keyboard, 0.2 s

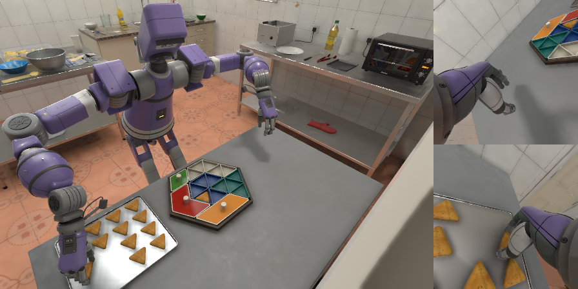R -357 703 298, 0 100 0, 20 0 -98, 32, tips 15 14 125, 15 77 126, 6 43 71, -10 40 63. L 226 594 877, 0 100 0, -35 0 93, 50, tips 15 -15 125, 24 -79 126, 7 -79 125, -10 -40 66. Base. Camera 1602, 1 62 79, 100 -2 0

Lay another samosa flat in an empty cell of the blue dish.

R> r3 x16 thumb 0 2 0 middle 0 0 -2 ring 0 0 -1 L> x1
